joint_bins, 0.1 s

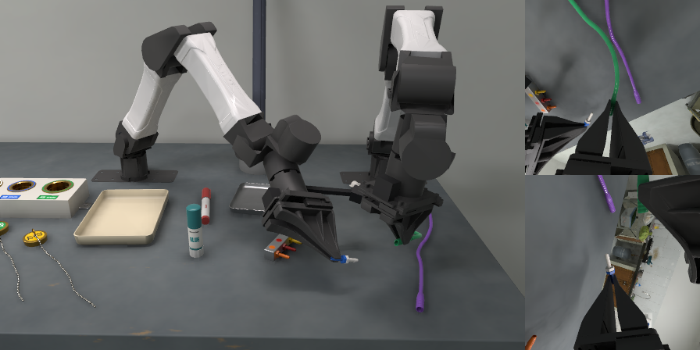R joints 51 36 100 -15 121 88, 476 131 62, 87 25 -43, 31 42 85, 5. L joints 9 34 68 75 82 -42, 457 243 84, 3 -14 -99, 78 62 -6, 7. Camera 1087 35 477, -91 -2 -42, -2 100 0

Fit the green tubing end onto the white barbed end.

132 130 134 108 138 124 11 129 122 135 125 130 115 17
